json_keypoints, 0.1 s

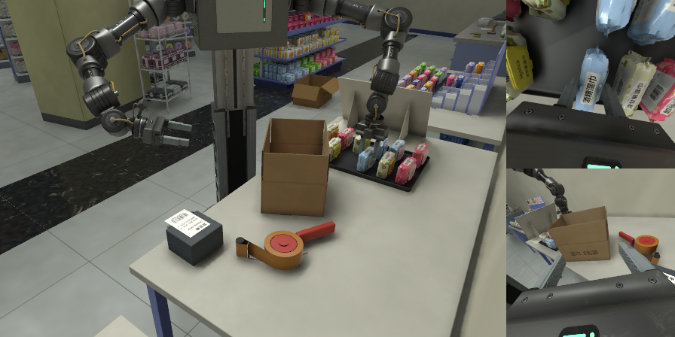R 524 -282 1047, 18 96 -21, 98 -18 0, 99. L 446 425 855, 0 0 -100, 80 59 0, 44. Base. Camera 1537 -342 1494, -84 23 -49, 26 97 0
{"right": {"points": [502.4, -397.6, 1072.2, 465.3, -271.4, 1047.0, 581.9, -292.9, 1046.8]}, "left": {"points": [445.7, 425.3, 974.8, 471.4, 444.4, 854.8, 420.0, 406.4, 854.8]}, "base": [0.0, 0.0, 0.000]}

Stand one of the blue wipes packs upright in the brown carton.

{"right": {"points": [502.2, -397.7, 1072.3, 465.1, -271.6, 1047.1, 581.7, -293.0, 1046.9]}, "left": {"points": [445.8, 425.3, 1001.6, 468.3, 442.0, 881.6, 423.4, 408.8, 881.6]}, "base": [-0.1, 0.0, 0.000]}
